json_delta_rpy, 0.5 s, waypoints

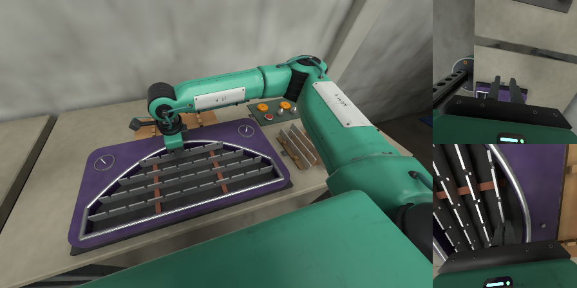R 475 8 906, 0 0 -100, 100 0 0, 4. L 415 483 1106, 0 0 -100, 100 0 0, 22. Base. Head -17 50. Camera 128 -20 1346, 61 -19 -77, -29 -96 0

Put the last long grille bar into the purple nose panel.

{"right": {"position": {"x": 0.0, "y": 0.0, "z": -14.0}, "rotation": {"roll": 0.0, "pitch": -0.1, "yaw": 0.0}, "grip": 0.00}, "left": {"position": {"x": -0.5, "y": 0.1, "z": -0.2}, "rotation": {"roll": 0.3, "pitch": 0.2, "yaw": -0.1}}, "base": {"forward": -0.1, "left": 0.2, "turn_left": 0.0}}
